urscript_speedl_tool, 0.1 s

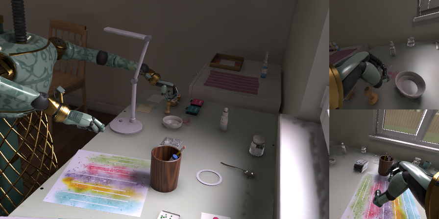R -188 562 987, 33 79 51, 91 -13 -40, 35, tips 13 7 93, 12 71 94, 5 37 62. L 88 630 1425, 29 80 -52, -95 18 -26, 0, tips 14 -35 91, 16 -43 92, 5 -38 53. Camera 1478, 4 43 90, 100 -8 0

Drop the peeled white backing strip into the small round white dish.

speedl(in_tool([-0.003, -0.001, -0.003, 0.00, 0.00, 0.00]), a=5) # right
rq_move(146) # right
set_thumb([0.000, 0.000, 0.000]) # right
set_index([0.000, 0.000, 0.000]) # right
set_middle([0.000, 0.000, 0.000]) # right
speedl(in_tool([0.051, 0.052, 0.106, -0.36, 0.17, -0.35]), a=5) # left
rq_move(255) # left
set_thumb([0.000, 0.000, 0.000]) # left
set_index([0.000, 0.000, 0.000]) # left
set_middle([0.000, 0.000, 0.000]) # left
